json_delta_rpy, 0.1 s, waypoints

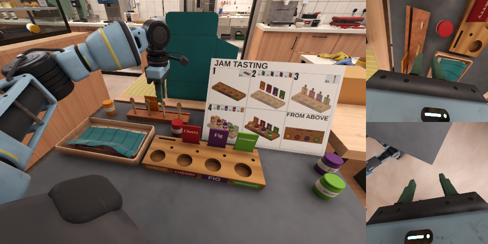R 358 -330 165, 1 0 -100, 91 -41 1, 60. L 552 445 141, -1 0 -100, -88 -48 1, 22. Base. Head 40 38. Camera 217 55 418, 60 51 -62, 64 -77 0

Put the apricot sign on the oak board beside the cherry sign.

{"right": {"position": {"x": 0.4, "y": 0.8, "z": 0.2}, "rotation": {"roll": -0.2, "pitch": -0.5, "yaw": -0.1}}, "left": {"position": {"x": 20.8, "y": 77.2, "z": -5.9}, "rotation": {"roll": 0.1, "pitch": 0.0, "yaw": 0.3}}, "base": {"forward": -0.6, "left": 0.0, "turn_left": 0.0}, "head": {"pan": -0.6, "tilt": 0.1}}
